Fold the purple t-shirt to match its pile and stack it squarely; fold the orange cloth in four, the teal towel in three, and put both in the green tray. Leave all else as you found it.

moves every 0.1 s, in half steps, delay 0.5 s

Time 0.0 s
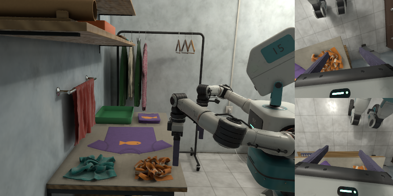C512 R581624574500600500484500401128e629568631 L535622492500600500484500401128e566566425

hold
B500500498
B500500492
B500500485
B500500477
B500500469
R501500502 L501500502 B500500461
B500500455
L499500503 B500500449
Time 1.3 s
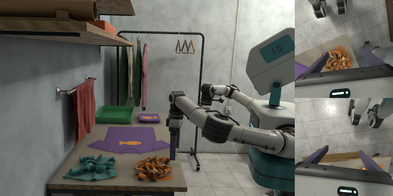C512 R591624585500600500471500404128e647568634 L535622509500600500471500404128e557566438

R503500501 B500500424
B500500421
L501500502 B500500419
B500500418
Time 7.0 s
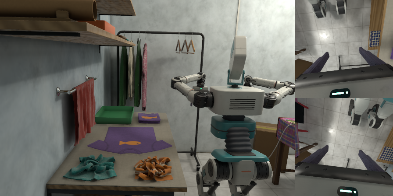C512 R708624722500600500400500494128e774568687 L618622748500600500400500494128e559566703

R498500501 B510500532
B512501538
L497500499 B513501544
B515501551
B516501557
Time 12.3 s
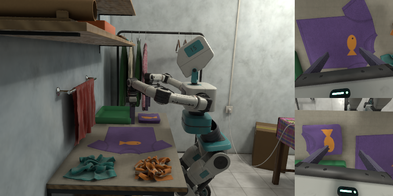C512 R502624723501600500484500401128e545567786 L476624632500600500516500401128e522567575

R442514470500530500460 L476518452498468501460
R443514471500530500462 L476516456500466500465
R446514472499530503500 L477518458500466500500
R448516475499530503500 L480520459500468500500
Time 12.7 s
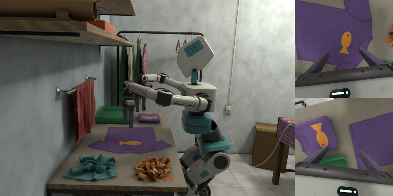C512 R487626716501600500462500407116e535566776 L469627620500600500539500408114e524569570

R451516476501530502500 L481520460500468500500
R453518477501530502500 L480520463498468501500
R457518479499530503500 L482520466498468501500
R461518482499530503500 L484520470501468502500
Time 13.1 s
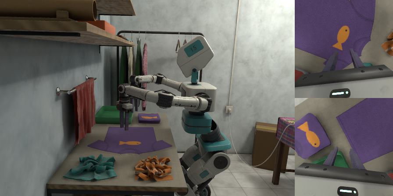C512 R473629708501600500440500420050e525566762 L464632609500600500563500422050e525572567

R464520482500530500500 L485520472501468502500
R466520483500530500500 L485520472500468500500
R470520485501530502500 L487522475500468500500
R474520488501530502500 L490522480498468501500
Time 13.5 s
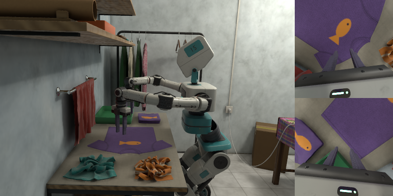C512 R463633703500600500423500436050e520568752 L459636600500600500580500440050e526574566

R477522488499530503500 L491522482498466501500
R479524492498530501500 L491522485500466500500
R482524494500530500500 L492524486500468500500
R487524494501530502500 L494524490500468500500
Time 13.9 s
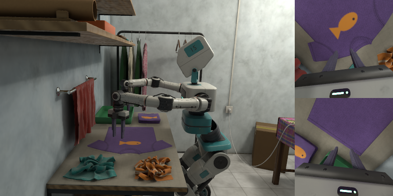C512 R456637700501600500410501456050e517571742 L456641595500600501592500461050e526576565

R487528494501528502500 L496524489500470500500
R488532496500522500500 L494526490500476500500
R490536495500516500500 L495528491500484500500
R491536496 L496526493
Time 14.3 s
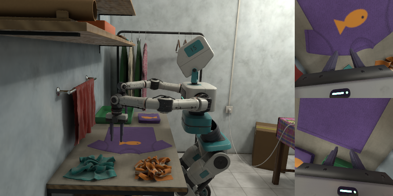C512 R451642698501600500403501477050e516575736 L455646591500600500599500486050e525578566

R493534497 L497524495
R495530499 L498522497
R497526499 L501518497
R500518500 L499512498
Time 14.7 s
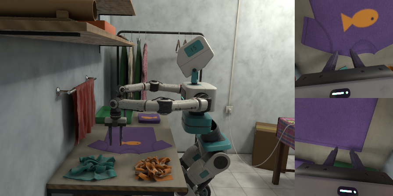C512 R449649697500600500400501494050e515579732 L453652589501600500600499504050e525581566

R500514500 L500510500
hold
hold
hold
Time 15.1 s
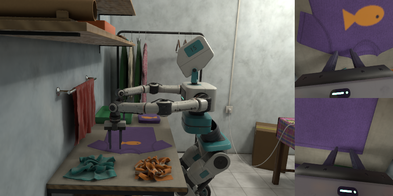C512 R448656696500600500400500495050e515582729 L453656588500600500600500504050e525583566

R500500500 L500500500
R500506500 L500506500
R500508500 L500512500
R500506500 L500512500
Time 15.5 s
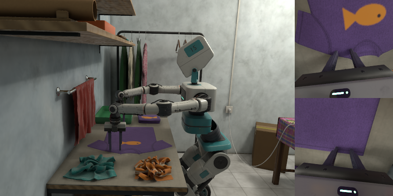C512 R448658696500600500400500495050e515583729 L453658588500600500600500504050e525584566

R500504500 L500508500
R500506500 L500508500
L500508500
R500504500
R500506500
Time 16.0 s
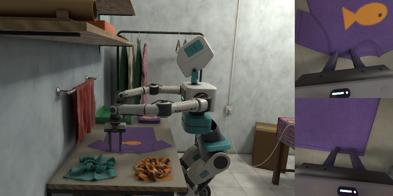C512 R448659696500600500400500495050e515584729 L453659588500600500600500504050e525584566

R500508500
R500508500500500500493 L500510500500500500493
hold
L500508500
R500508500499500498504 L500508500500500500504
hold
L499508498500500500497
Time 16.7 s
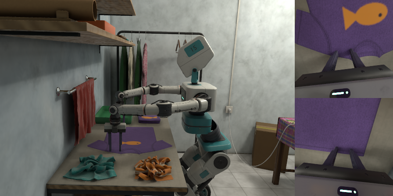C512 R448659696500600500400500495050e515584729 L453659588500600500600500504050e524585566

R500510500500500500493 L499508498500500500492
hold
R500508500500500500492
hold
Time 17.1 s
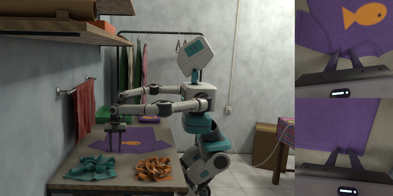C512 R448659696500600500400500495043e515584729 L453659588500600500600500504044e525585566

hold
hold
R498510501500500500493 L499510498500498500493
hold
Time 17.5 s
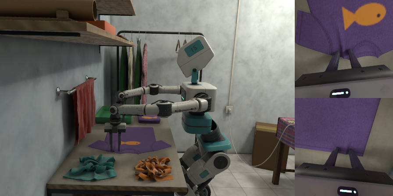C512 R448659696500600500400500495044e515584730 L453659588500600500600500504036e525585566

R498508501 L499508498
hold
R498510501500500500492 L499508498498500501492
hold
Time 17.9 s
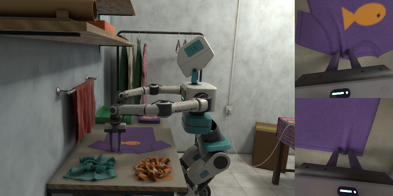C512 R448659696500600500400500495030e515584730 L453659588500600500600500505036e525585566

R500508500500500500492 L499510498500500500492
hold
R497510499500500500492 L499508498500502500492
R497510499502500499492 L499508498500502500492
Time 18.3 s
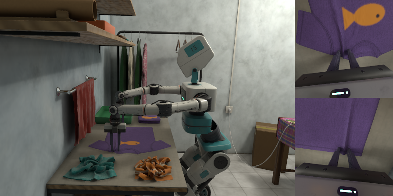C512 R448659696500600500400500495023e515584730 L453659588500600500600500505023e525585566

R500508500
hold
L499510498
hold
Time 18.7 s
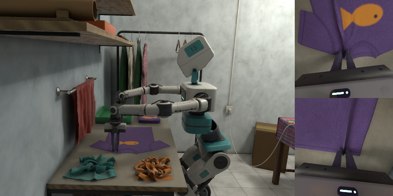C512 R448659696499600500400499495007e515584730 L453659588500600500600500505007e525585566

L499508498
hold
hold
hold
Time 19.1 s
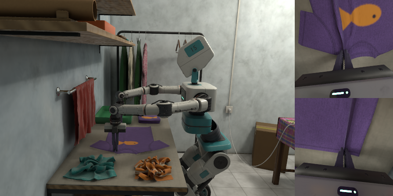C512 R448659696500600501400500495005e515584729 L453659588500600500600500504006e525585566

hold
hold
L499510498
hold
hold
L499508498
hold
hold
hold
hold
hold
L499510498
hold
hold
L499508498
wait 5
L499510498
hold
hold
R497508499499500498500 L499508498
hold
hold
R500510500
hold
L499510498
hold
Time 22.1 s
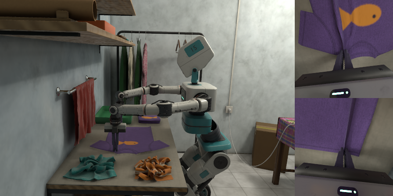C512 R448659696500600500400500495005e515584729 L453659588500600500600500504006e525585566

R498508501
hold
hold
R500510500 L499508498
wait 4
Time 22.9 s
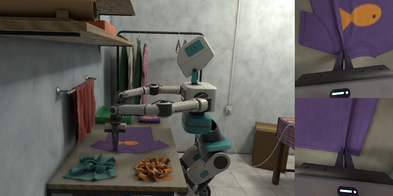C512 R448659696500600500400500495005e515584729 L453659588500600500600500504006e525585566

L499510498
R498508501
hold
L499508498
R500510500
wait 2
R498502501499500503500 L499500498498498501500
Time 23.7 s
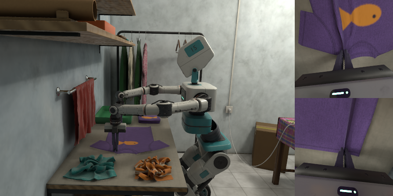C512 R448659696500600500400500495005e515584729 L453659588500600500600500504006e525585566

R500492500 L499492498499498503500
R500478500500500504495 L500478500499500505495
R498464501500500507500 L500464500500500507500
R498452501499502510500 L500452500501500509500
R500446500499502510500 L498444501499500510500
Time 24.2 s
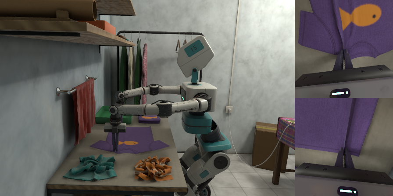C512 R448659696500600500400500495005e515584730 L453659588500600500600500505006e525585566

R500440500500500512500 L498440501500500512500
R498436501501500513500 L498438501499500514500
R496436505500500516500 L497436502500500516500
R494436506500500519500 L492436507500500519500
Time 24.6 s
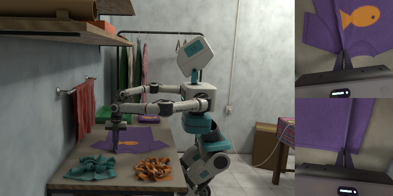C512 R448654696495600500400495495004e515579736 L453653588495600500600505505005e527581562

R491436508500500519500 L489436509500500519500
R491436508500500519500 L488436507500500519500
R489436509500500519500 L487436510501500518500
R487436510500500519500 L487436510500502519500
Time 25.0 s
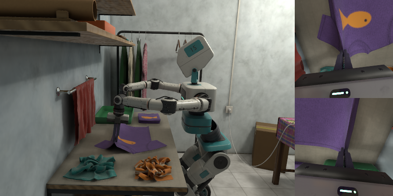C512 R447640696486599500401486496003e517571743 L453640588485599499599515505004e532576557

R486436511500500519500 L485436509500502519500
R486436511501502518500 L483436510500500519500
R487436510501502518500 L485436509500500519500
R486438508500500519500 L486438508500500519500
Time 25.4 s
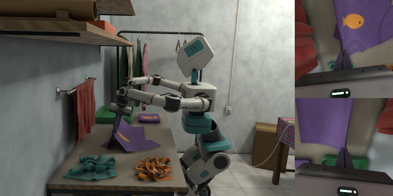C512 R446626698471596500404471496003e521564750 L450626590472596500596528505004e535572554

R486438508500500519500 L485438507500500519500e513480494
R487440506500500516500 L485440507500500519500
R487440506500500516500 L487442506500500516500
R487442506500500516500 L487442506500500516500
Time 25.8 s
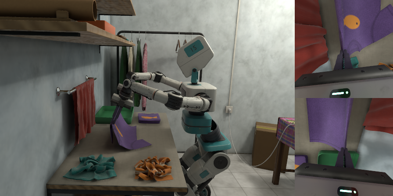C512 R443612700458591501409458496004e524558753 L447612592459591500591541504004e537568553

R487442506500500516500 L485440507500500516500
R489442504500500516500e514476503 L487440506499500514500
R487442506500500516500 L486444504499500514500
R487442506499500514500 L486442504500500516500
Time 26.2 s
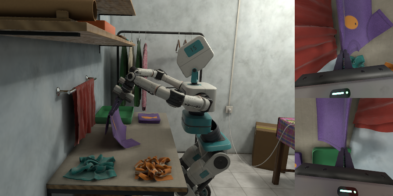C512 R440599702447585500415447496004e527554756 L444599594446584500584554504004e539564552

R486446504499500514500 L486446504500500516500
R486448504500500516500 L486448504499500514500
R488456503501502513500 L487454501498500513500
R490464503499502510500 L489464502500500512500
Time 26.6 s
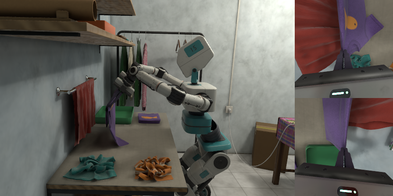C512 R437586703437578501422437496004e530549757 L441586595438578500578562504004e539561553

R494472501500500507500 L492474502501500509500
R496480500500500507500 L494480501
R497490499 L497490499499500503500
R498498501 L499498498
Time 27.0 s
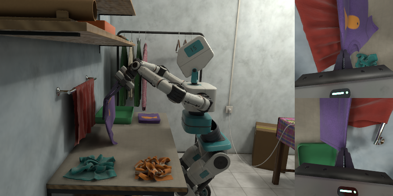C512 R434574704429571501429429496004e531546757 L438574596429571500571571504004e539558554

hold
hold
hold
hold
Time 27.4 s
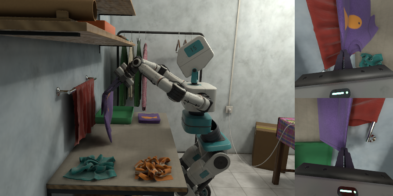C512 R433569704426567501433426497004e532546757 L437569596426567500567574504004e539558555

hold
hold
hold
hold
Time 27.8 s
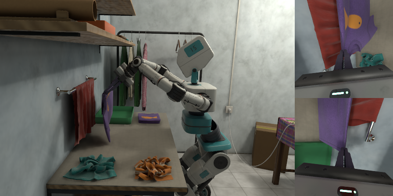C512 R433569704425567501433426497004e532545757 L437569596426567500567574504004e539558555

hold
hold
hold
hold
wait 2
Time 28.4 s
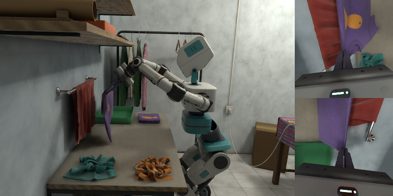C512 R433569704426567501433426497004e532546757 L437569596426567500567574504004e539558555

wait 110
R503502501502500499500 L503502501
R507506500501500497500 L507506500501500497500
R511510498500500496500 L512512500
R513514499500500496500 L513514499500502496500
R516520500500498496500 L518518499499502494500
R520524502500500493500 L521522499500500493500
R524528502499500491500 L523528500500500493500
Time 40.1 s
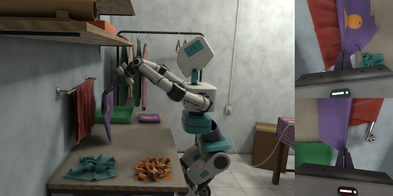C512 R433569704426567501433426496004e532545757 L437569596426567500567574504004e540558555

R527530498501500490500 L527532498502500492500e512502488
R529536499501500490500 L531538500501500490500
R531542500499500491500 L531540500499500491500
R531546500499500491500 L531546500499500491500
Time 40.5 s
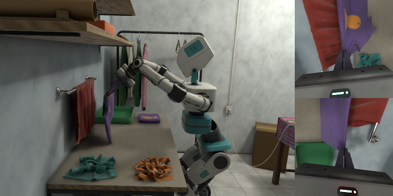C512 R436573704428570500430428496004e532546759 L440573596429570500570571503004e541559553

R532546499499500491500 L531546500499500491500
R532546499501500490500e507504515 L532548499501500490500
R533546501501500490500 L532546499501500490500
R535544500499500491500 L534544498499500491500
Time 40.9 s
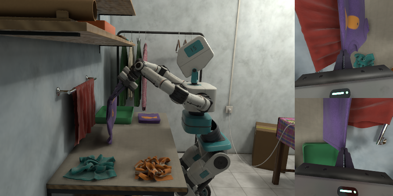C512 R442580704434575501425434496004e533548761 L446580596433574501574567504004e544561550

R538542501499500491500 L537542499499500491500
R538538501501500490500 L539538500500500488500
R539536500500500488500 L541536499500500488500
R542536500500500488500 L542536500501500490500
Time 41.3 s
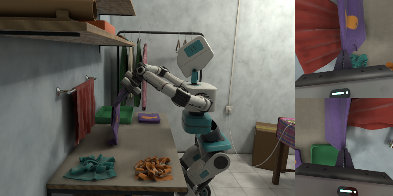C512 R449590704439579501421439496004e534550765 L453590596438579501579562504004e546564546

R542536500500500488500 L542536500501500490500
R544534499501500490500 L544534499500500488500
R547534500501500490500 L544534499500500488500
R547534500500500488500 L547534500498500489500
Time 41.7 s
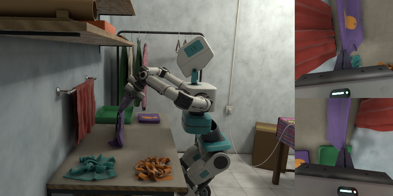C512 R457599704444583500417444496004e534552768 L461599595444583500583556504004e549567543

R545534501500500488500 L547536500498500489500
R547536500500500488500 L546536498500500488500
R547538500500500488500 L546536498500500488500e519506489
R547538500500500488500e505504509 L547538500501500490500e519504489
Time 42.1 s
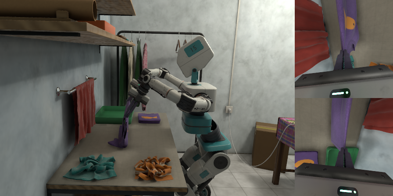C512 R467607704450587500413450496003e535554770 L471607595450587501587550504004e553570541

R547538500500500488500 L547538500501500490500
R548538499499500491500 L548540499500500488500
R549542501501500490500 L548540499500500488500
R548540502500500488500 L548540502500500488500
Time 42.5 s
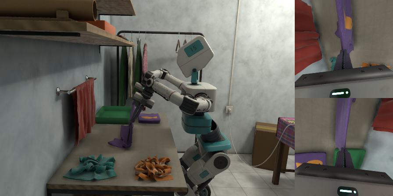C512 R477614704457590500410457496003e536556773 L481615595457590500590543504004e556572538

R548540499500500488500 L548542499500500488500
R548542499500500488500 L548542499500500488500
R548542499500500488500 L548542499500500488500
R547542500500500488500 L547542500500500488500
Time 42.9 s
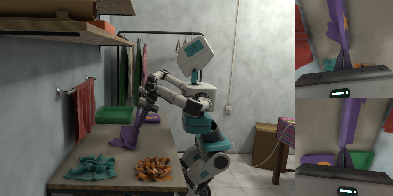C512 R488623704464593500407464496003e537558775 L491623595464593500593536504004e561574536

R547544500500500488500 L544542499500500488500
R545544501499500487500e498512501 L546544498500500488500
R545544501499500487500 L547546500500500488500
R544542499500500488500 L545544501499500487500
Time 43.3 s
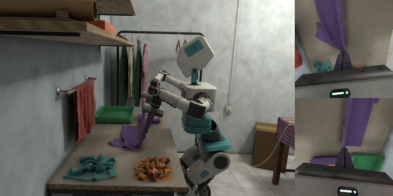C512 R498632704471596500404471496003e537561776 L502632595471596500596529504004e565577534

R545542501500500488500 L544542499499500487500
R542538500500500488500 L541538499500500488500
R539532500501500490500 L539532500501500490500
R534526498500500493500 L534526498500500493500
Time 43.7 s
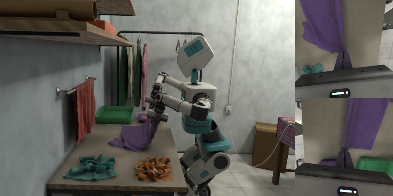C512 R508642704480598500402480496003e536564777 L512642595479598500598521504004e568580532

R529522499499500494500 L529522499499500494500
R526516501499500494500 L525516499500500496500
R520512502 L521512499500500496500
R514510501501500497500 L516510500500500496500
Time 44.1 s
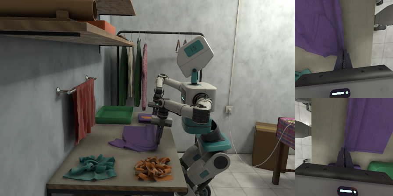C512 R517650704488599500401488496003e535568777 L521650595488599500599512504004e570582532

R512508500501500497500 L512508500
hold
hold
R500500500
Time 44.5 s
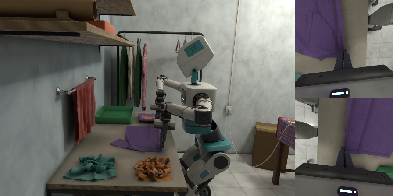C512 R523655704492600500400492496003e534571777 L527655595492600500600508504004e573583531

hold
R500500500500500500529 L500500500500500500528
hold
hold
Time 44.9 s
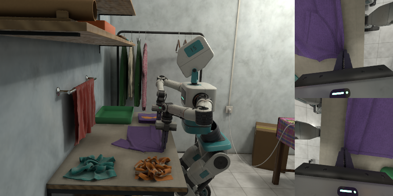C512 R525656704493600500400493496003e534571777 L529656595493600500600507504004e573584531

hold
hold
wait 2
R500494500 L500494500
R500488500 L500488500
